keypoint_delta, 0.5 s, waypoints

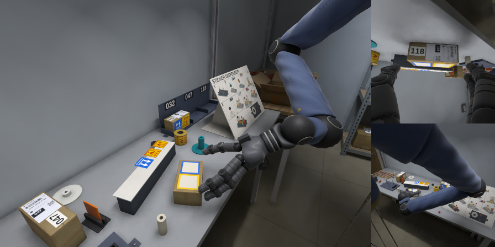R 58 373 433, -85 53 8, -10 0 -100, 152, tips 0 -91 176, 15 89 178, -15 89 178. Base. Camera 458, -1 45 89, 100 3 0

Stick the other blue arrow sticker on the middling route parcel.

R511482499499499501499499501t500500500i500500500m500500500 B500500500
